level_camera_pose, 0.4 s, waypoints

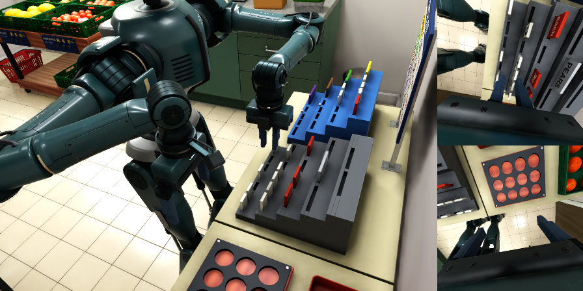R -104 473 437, 0 100 0, -45 0 -89, 110. L 83 573 699, 0 100 0, 89 0 -45, 22. Base. Camera 756, -6 63 78, 100 10 0
R474618359500600500455500411110 L521643425500600500589500455022 B500500500

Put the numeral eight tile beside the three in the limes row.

L505654409500600499589500454022
